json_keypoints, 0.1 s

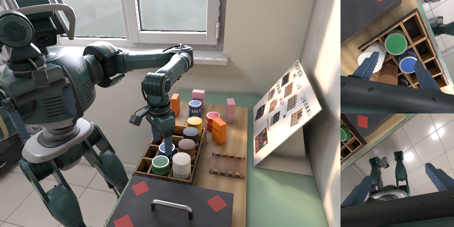R 314 -161 342, 0 0 -100, 0 -100 0, 110. L 436 89 153, 0 0 -100, -91 40 0, 74. Base. Camera 832 -353 638, -53 66 -53, 80 60 -5
{"right": {"points": [313.6, -161.4, 461.9, 313.6, -96.3, 341.9, 313.6, -226.3, 341.8]}, "left": {"points": [436.0, 88.6, 273.2, 393.6, 107.5, 153.1, 479.3, 69.7, 153.4]}, "base": [0.0, 0.0, 0.000]}

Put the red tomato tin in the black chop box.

{"right": {"points": [313.6, -160.8, 462.0, 313.5, -95.8, 342.0, 313.6, -225.8, 342.0]}, "left": {"points": [438.0, 137.6, 273.2, 395.4, 156.2, 153.1, 481.5, 119.1, 153.4]}, "base": [-0.2, 0.0, 0.000]}
